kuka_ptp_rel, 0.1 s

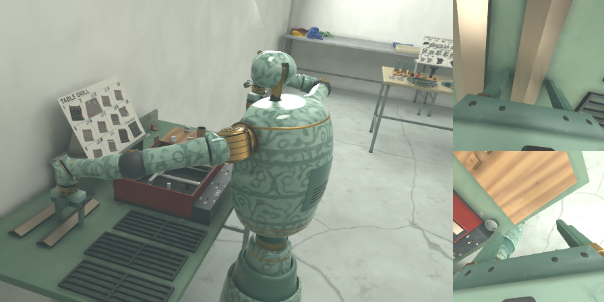R joints 124 81 -106 119 137 -118 78, 390 -394 241, 1 0 -100, -1 -100 0, 110. L joints 80 53 -92 46 118 -83 -52, 538 535 17, 0 0 -100, -93 -36 0, 78. Torso joints 308. Base. Camera -605 1253 925, 52 -75 -42, -79 -60 10

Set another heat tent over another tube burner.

L: PTP_REL {A1 -0.01, A2 -0.02, A3 0.01, A4 -0.06, A5 0.02, A6 0.00, A7 -0.05}
